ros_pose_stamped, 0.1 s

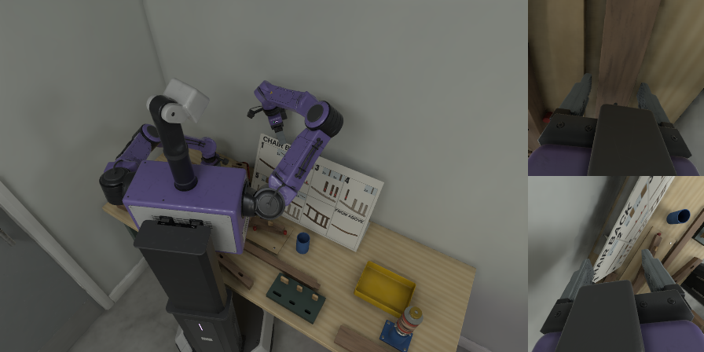R 498 -232 405, 1 -26 -97, -96 -27 6, 80. L 557 120 36, 0 0 -100, 91 -41 0, 76. Base. Camera -565 -343 1381, 64 11 -76, 14 -99 -3
right_pose: {position: {x: 0.4979, y: -0.2320, z: 0.4048}, orientation: {x: 0.792, y: -0.596, z: 0.082, w: 0.102}}
right_gripper: {position: 0.0798}
left_pose: {position: {x: 0.5565, y: 0.1203, z: 0.0364}, orientation: {x: -0.838, y: -0.545, z: 0.000, w: 0.001}}
left_gripper: {position: 0.0756}
base: {forward: 0.0000, left: 0.0000, turn_left: 0.000}

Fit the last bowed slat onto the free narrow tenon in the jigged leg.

right_pose: {position: {x: 0.4978, y: -0.2321, z: 0.4048}, orientation: {x: 0.792, y: -0.596, z: 0.082, w: 0.102}}
left_pose: {position: {x: 0.5566, y: 0.1202, z: 0.0293}, orientation: {x: -0.838, y: -0.545, z: 0.000, w: 0.000}}
